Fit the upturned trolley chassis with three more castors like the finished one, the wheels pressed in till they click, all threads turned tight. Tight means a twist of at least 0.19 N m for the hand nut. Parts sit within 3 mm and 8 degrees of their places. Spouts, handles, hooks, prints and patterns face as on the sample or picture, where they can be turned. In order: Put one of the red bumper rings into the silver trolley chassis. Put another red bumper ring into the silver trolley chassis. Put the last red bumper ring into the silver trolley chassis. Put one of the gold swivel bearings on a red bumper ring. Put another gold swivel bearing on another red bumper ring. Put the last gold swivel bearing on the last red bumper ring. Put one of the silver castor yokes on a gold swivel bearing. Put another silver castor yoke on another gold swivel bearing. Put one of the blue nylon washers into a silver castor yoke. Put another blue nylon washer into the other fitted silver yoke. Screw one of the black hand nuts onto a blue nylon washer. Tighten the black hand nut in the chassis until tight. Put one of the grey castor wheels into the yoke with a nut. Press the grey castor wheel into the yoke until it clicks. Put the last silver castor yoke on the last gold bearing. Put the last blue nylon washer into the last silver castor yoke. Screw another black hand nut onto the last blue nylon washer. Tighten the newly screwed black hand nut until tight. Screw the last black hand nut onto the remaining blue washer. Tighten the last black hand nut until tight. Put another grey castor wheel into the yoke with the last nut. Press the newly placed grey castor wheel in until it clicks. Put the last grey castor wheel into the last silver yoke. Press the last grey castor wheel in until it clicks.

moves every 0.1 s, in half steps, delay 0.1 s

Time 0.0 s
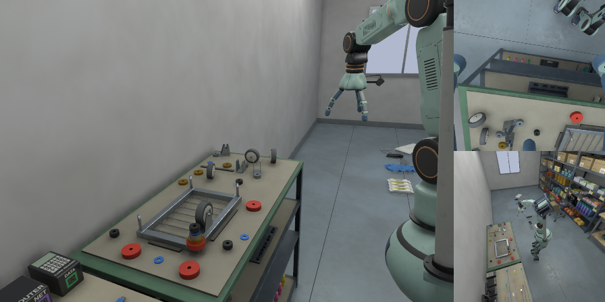C520 R614570533500600500429500429142t500418647i571541647m429541647e625486450

hold
B502502502
B505506508
B511512516
B516519525
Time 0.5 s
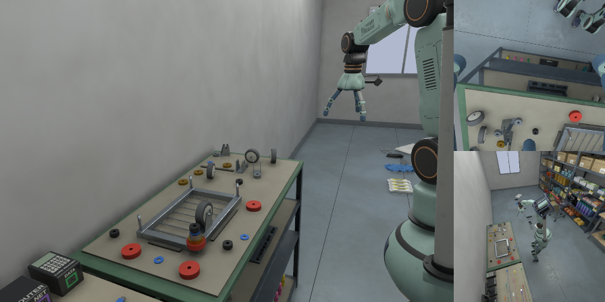C520 R611570532500600500430500428142t500418647i571541647m429541647e624486449

B521525532
B524529537
B527533542
B529535546
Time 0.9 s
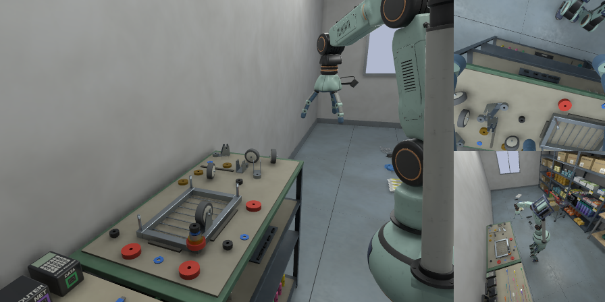C520 R586570529500600500438500422142t500418647i571541647m429541647e609486448

B530536547
B530536547
B528535545
B527533543
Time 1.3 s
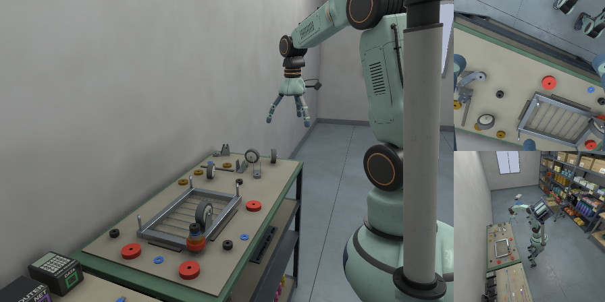C520 R552570519500600500450500414142t500418647i571541647m429541647e587486442

B524530538
B521526533
B517520527
B512514519
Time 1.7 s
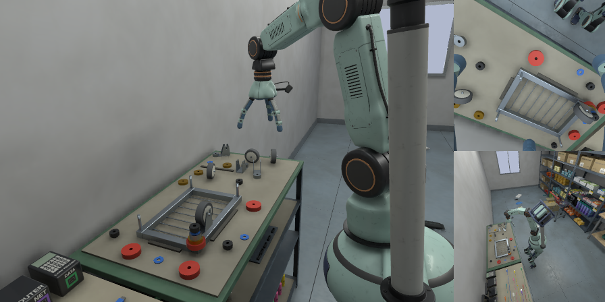C520 R527570507500600501459501409142t500418647i571541647m429541647e569486435

B507508511
hold
hold
hold
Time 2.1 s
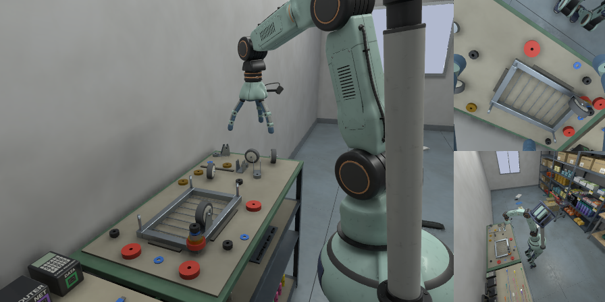C520 R521570504500600501462501407142t500418647i571541647m429541647e564486432

hold
hold
hold
hold
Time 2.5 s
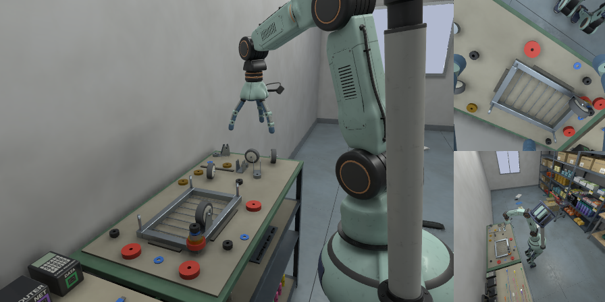C520 R521570505500600500462500408142t500418647i571541647m429541647e564486432

hold
R499490501e500492500
R497476500e501476501
R497468500e501464501
R499478501e500466503
R501496501
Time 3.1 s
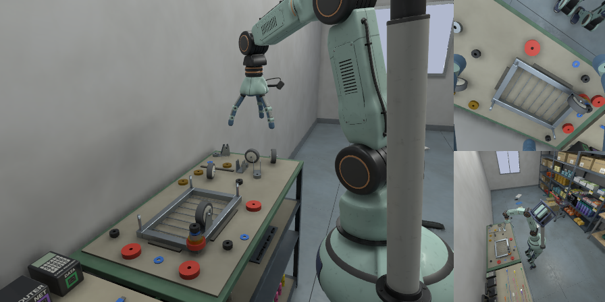C520 R521565504499600501462500408142t500418647i571541647m429541647e564482432

R504502499
hold
hold
hold
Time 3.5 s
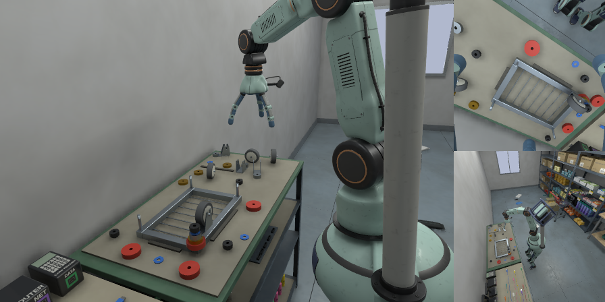C520 R521565504500600500462500408142t500418647i571541647m429541647e564480432

R497524500500496500500t500505500i495497500m505497500
R497550497500492500500t500512500i490494500m510494500
R497578494500488500500t500511500i490494500m510494500
R496596496500484500500t500509499i491495499m509495499
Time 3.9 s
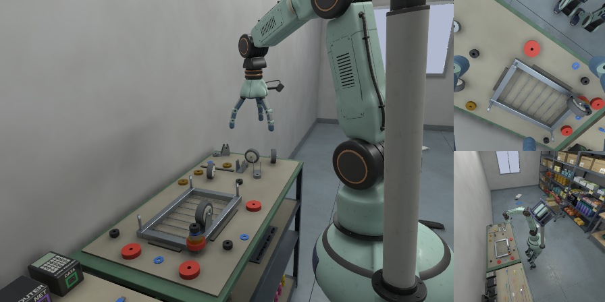C520 R521570504500600500465500406135t500424647i565538647m435538647e563480434

R495606494500482500500t500506500i491495500m509495500
R496608493500482500500t500505500i490495500m510495500
R497606491500482500500t500506500i490494500m510494500
R497606494500482500500t500507500i490494500m510494500
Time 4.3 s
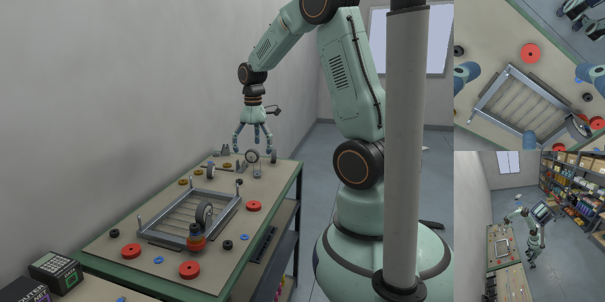C520 R520592503500600500477500403110t500434647i553531647m447531647e558483441

R497606494501484501500t500508500i490494500m510494500
R496606493501484501500t500508500i490495500m510495500
R496604493500482500500t500508500i496498500m504498500
R496604493500482500500t500509500i496498500m504498500
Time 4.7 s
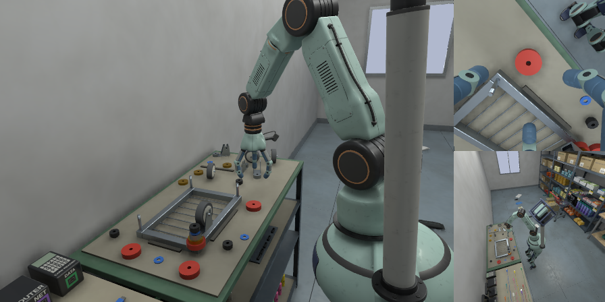C520 R519616502500600500490500401085t500444647i541524647m459524647e550489452

R497586494501486501500t500509500
R499560496501490501500t500503500i492495499m508495499
R500530497t500519496i473484491m527484491
Rt500507499i493495498m508495498
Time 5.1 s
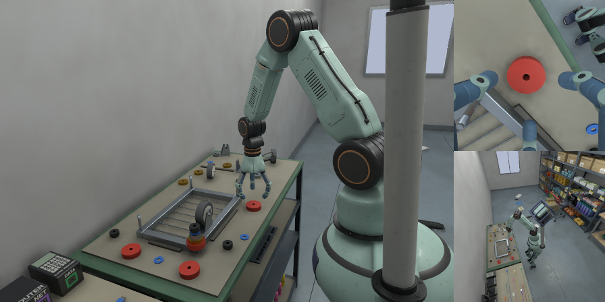C520 R518634501500600500501500400072t500453647i537521647m463521647e542498462

Rt500499500i508505501m492505501
Ri516509504m484509504
hold
hold
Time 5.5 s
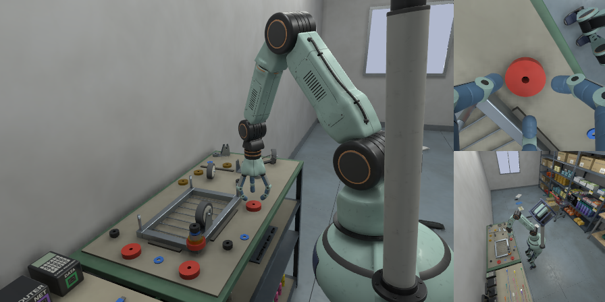C520 R519635501500600500501500400064t500458646i533519646m467519646e541498462

hold
hold
hold
R498512504
R498526507
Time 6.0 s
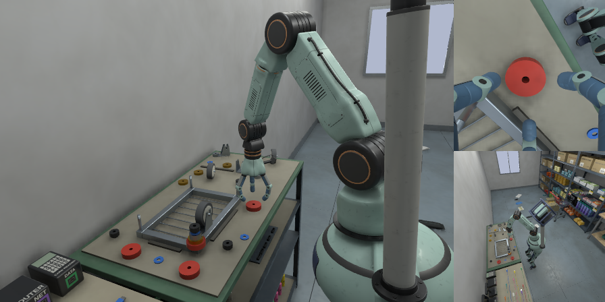C520 R518635501500600500501500400071t500456646i537521646m463521646e542498462

R500536508
R501538507
R501532504
R499522501
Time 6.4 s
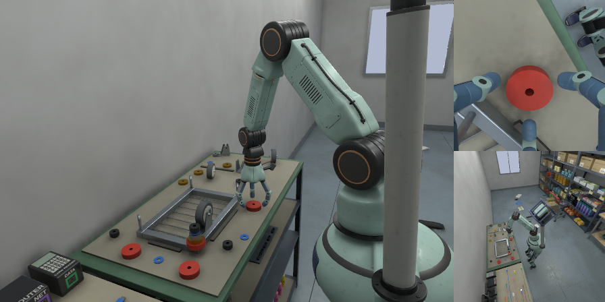C520 R518643502500600500501500400071t500456646i537521646m463521646e539503467

R500516500
R500510500
R500506500
hold
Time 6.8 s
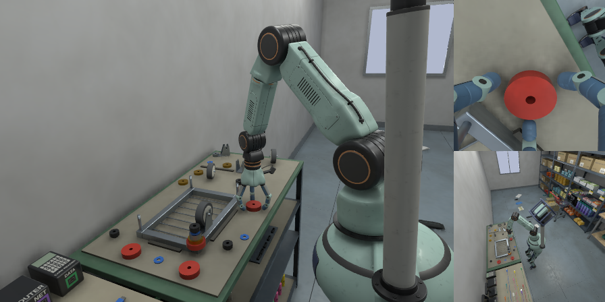C520 R518646502500600500501500400071t500456646i537521646m463521646e537506469

hold
hold
Rt500511500i490494500m510494500
hold
Rt500511500i490494500m510494500
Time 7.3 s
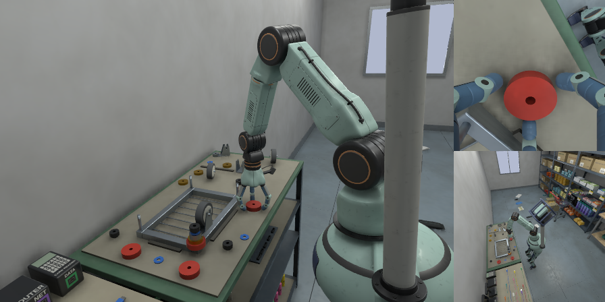C520 R518646502500600500501500400060t500462646i533519647m467519647e537506469

Rt500501500i498499499m502499499
Rt500505498i492496497m508496497
Rt500510496i485492494m515492494
Rt500512496i484491494m516491494
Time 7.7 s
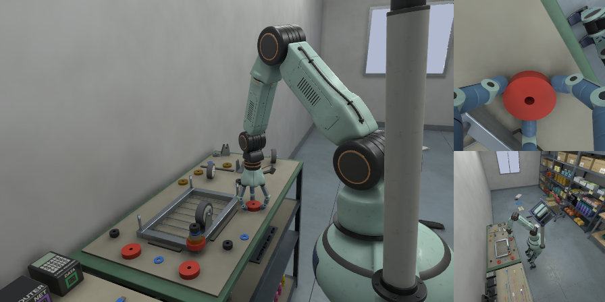C520 R518646502500600500501500400053t500466646i530517646m470517646e537506469

Rt500511497
hold
hold
R499478501m515492495
R496452504
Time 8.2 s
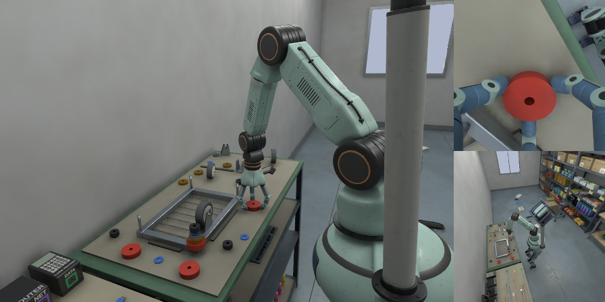C520 R518646502500600500501500400052t500466646i530517646m470517646e537506469

R485428511
R477412519
R466406526
R462408530
